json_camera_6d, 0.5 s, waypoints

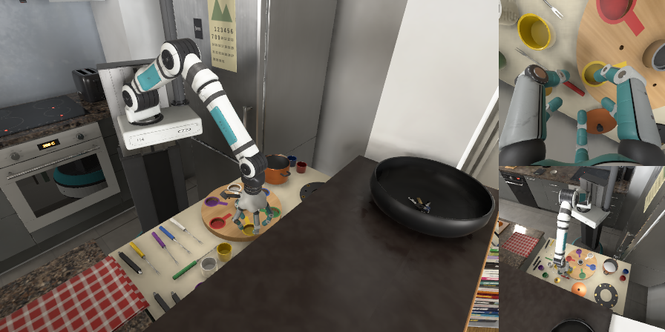R 9 202 980, -1 83 56, 85 -29 44, 71, tips 0 -44 146, 42 -13 146, 25 36 146, -25 36 146, -42 -14 146. Base. Camera 809, 0 -83 -55
{"arm": {"position": [0.009, 0.202, 0.980], "rotation": [-0.528, -0.484, 0.698, 0.849, -0.288, 0.442], "gripper": 0.071, "thumb": [0.000, -0.044, 0.146], "index": [0.042, -0.013, 0.146], "middle": [0.025, 0.036, 0.146], "ring": [-0.025, 0.036, 0.146], "little": [-0.042, -0.014, 0.146]}, "base": [0.000, 0.000, 0.000]}

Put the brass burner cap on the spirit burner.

{"arm": {"position": [0.037, 0.284, 0.907], "rotation": [-0.480, -0.489, 0.728, 0.877, -0.264, 0.401], "gripper": 0.072, "thumb": [0.000, -0.043, 0.146], "index": [0.042, -0.013, 0.146], "middle": [0.025, 0.036, 0.146], "ring": [-0.026, 0.036, 0.146], "little": [-0.041, -0.013, 0.146]}, "base": [0.000, 0.000, 0.000]}
